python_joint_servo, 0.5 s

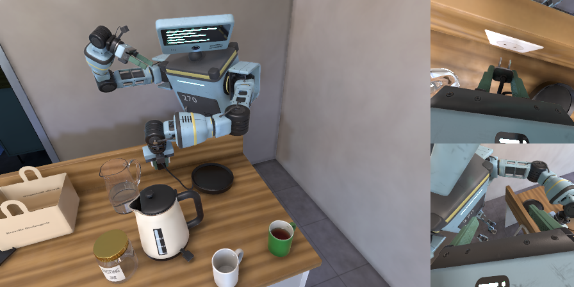R joints 111 31 -39 101 -44 92 -38, 345 -73 1329, -38 74 -56, 81 55 18, 110. L joints 108 26 -86 74 106 -89 -80, 547 114 986, -21 -26 -94, -79 62 0, 35. Torso joints 450. Camera 1095 757 1626, -69 -46 -56, -53 85 -5
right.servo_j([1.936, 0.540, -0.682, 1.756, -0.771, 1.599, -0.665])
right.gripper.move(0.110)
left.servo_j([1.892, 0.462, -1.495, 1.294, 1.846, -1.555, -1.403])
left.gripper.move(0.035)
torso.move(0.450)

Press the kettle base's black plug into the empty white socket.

left.servo_j([1.886, 0.459, -1.488, 1.302, 1.849, -1.550, -1.410])
left.gripper.move(0.000)
